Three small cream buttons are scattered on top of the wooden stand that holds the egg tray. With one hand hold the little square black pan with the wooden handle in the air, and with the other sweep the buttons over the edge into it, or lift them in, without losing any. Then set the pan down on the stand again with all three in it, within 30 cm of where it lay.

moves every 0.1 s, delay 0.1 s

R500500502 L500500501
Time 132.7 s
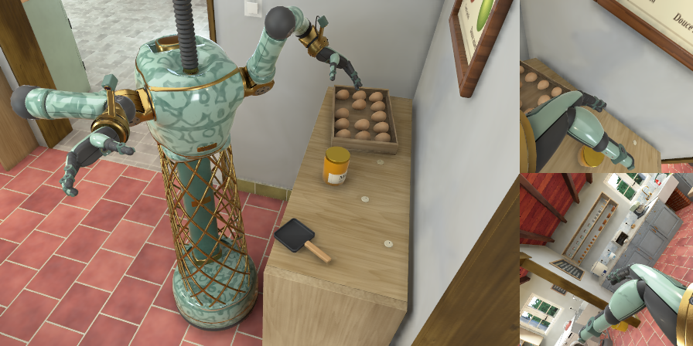C543 R440593360559483421423518438081t513490603i518589604m503590605e382603424 L561626488517539410415459466081t513510603i518411604m503411605e513581475

Rm500499500
Ri498500500m500484499
Ri496500500m500463488
Ri496500500m501452468
Ri497500500m502463463
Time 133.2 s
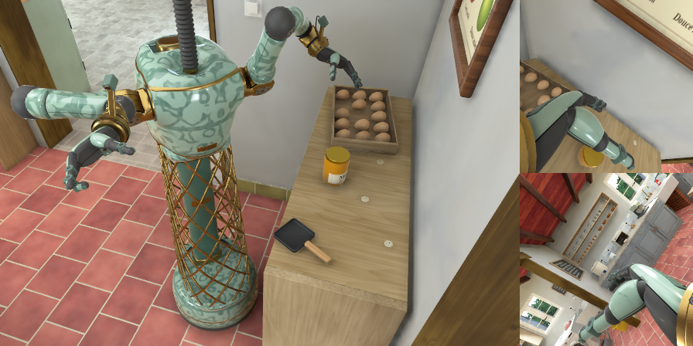C543 R441593360559483421423518438074t513490603i515589604m503563600e382603424 L561626488517539410415459466081t513510603i518411604m503411605e513581475

Rm501483472
hold
Rm500498494
Rm500500496
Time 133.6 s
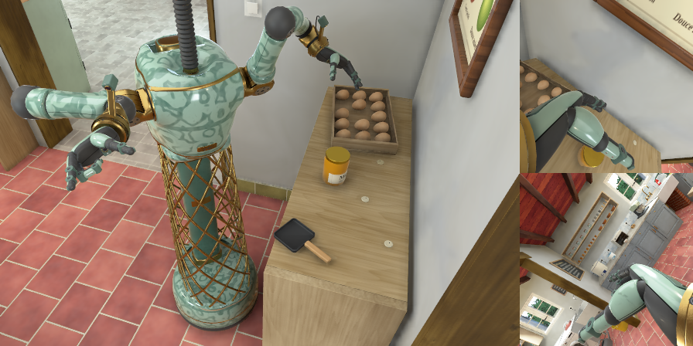C543 R441593360559483421423518438061t513490603i513589604m505537566e382603424 L561626488517539410415459466081t513510603i518411604m503411605e513581475

hold
L500501500500501499500
L502502497501503498500
L503503493503506497500
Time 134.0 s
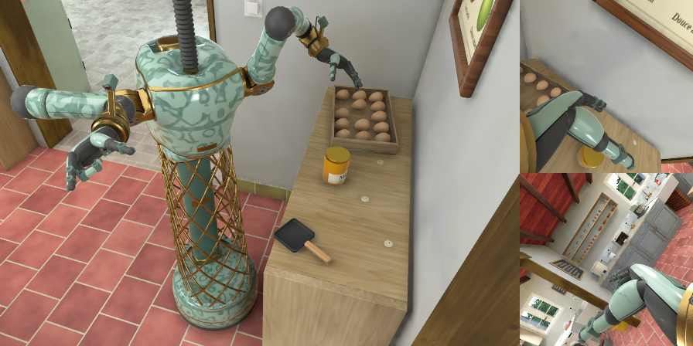C543 R440593360559483421423518438061t513489603i513589604m505537563e382603424 L561627487517539410415460467081t513510603i518411604m503411605e513581475

L504505489504508495500
L505506486504510494500
L506508483504511493500
L507510480505513492500e508508491
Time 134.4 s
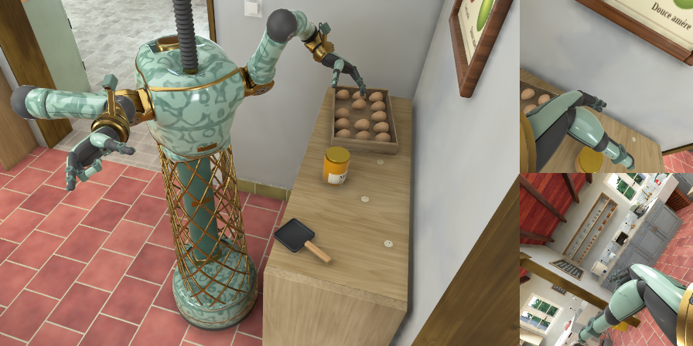C543 R440593360559483421423518438061t513489603i513589604m505537563e382603424 L563629481508544411408468477081t513510603i518411604m503411605e514582474

L506512477505515490500e509509490
L505514474504516489500
L503516472504517488500
L502518469504517486500
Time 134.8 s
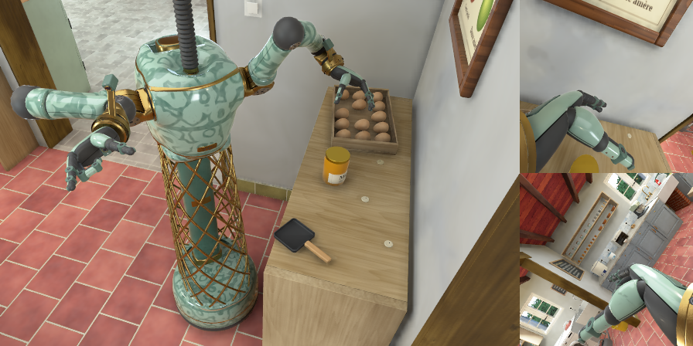C543 R441593360559483421423518438061t513489603i513589604m505537563e382603424 L565635470494550414401484497081t513510603i518411604m503411605e518586470

L500521467503517485500
L497523465502517484500
L494525464501517484500e507513489
L491526464500515483500e507513491
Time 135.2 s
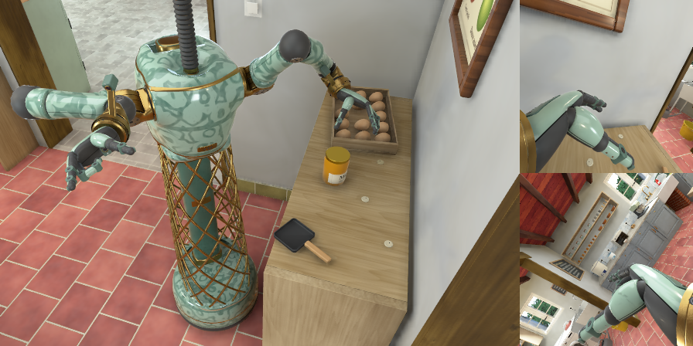C543 R441593360559483421423518438061t513489603i513589604m505537563e382603424 L565645455485557419403506523081t513510603i518411604m503411605e521591466

L488527465499513483500e507515489
L485529466499511483500e507517488
R499500501 L482530467499509483500e506518489
L479529468499506483500e504518490
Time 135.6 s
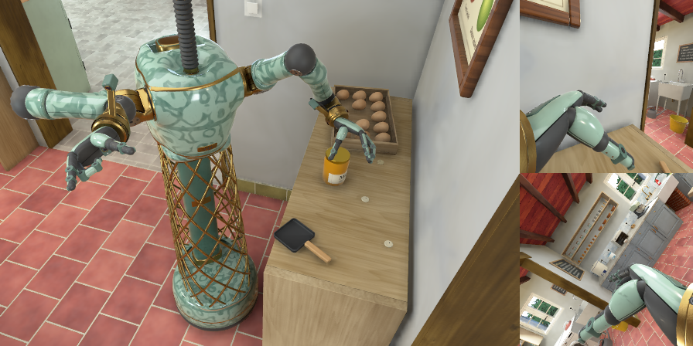C543 R441593360559483421423518438061t513489603i513589604m505537563e382603424 L559657439485560421414530540081t513510603i518411604m503411605e525597461

L477529471499503483500e505519490
L475528475500501485500e504519490
L473527479503498486500e502518491
L473525482504495489500e502517492
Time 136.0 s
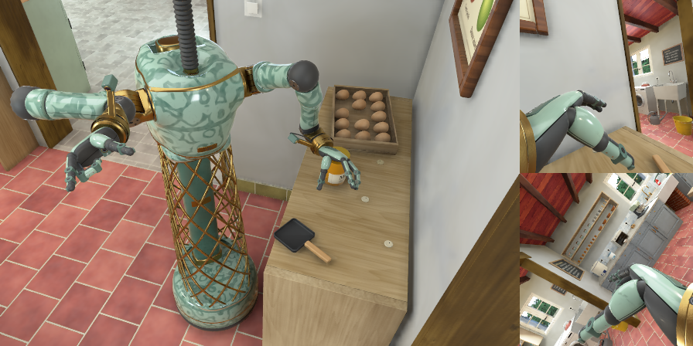C543 R440593360559483421423518438061t513489603i513589604m505537563e382603424 L550670426497562422425550543081t513510603i518411604m503411605e527605457

L480518486499487499500e503515494
L496506492488475515500e502511497
L512495501476466528500e501504499
L520489509466462533500e503501501
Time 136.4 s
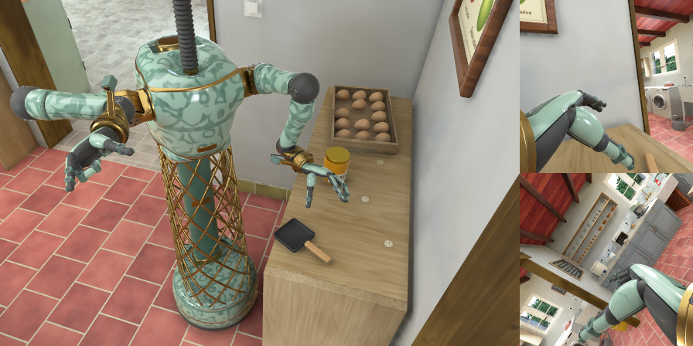C543 R440593360559483421423518438061t513489603i513589604m505537563e382603424 L545675420514555418412545515081t513510603i518411604m503411605e528612454

L521488516462460531500e502501501
L517491518465461524500e502501501
L508495513477463516500e501502500
L498500503497469509500e503504500
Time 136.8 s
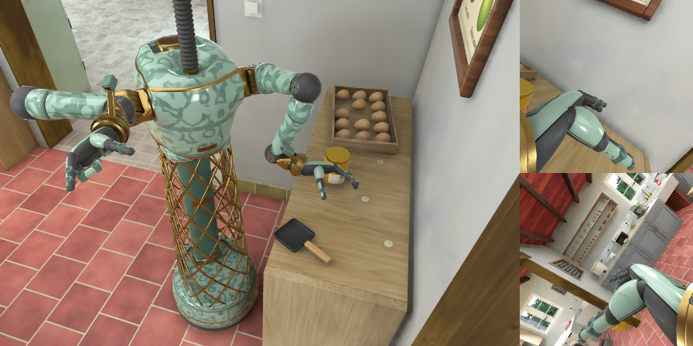C543 R440593360559483421423518438061t513489603i513589604m505537563e382603424 L554670426549522416414497449081t513510603i518411604m503410605e529612455

L491503494515479507500e502506499
L488505491523488509500e502504500
L487506492524493512500e502503500
L485505494523495515500e502503500
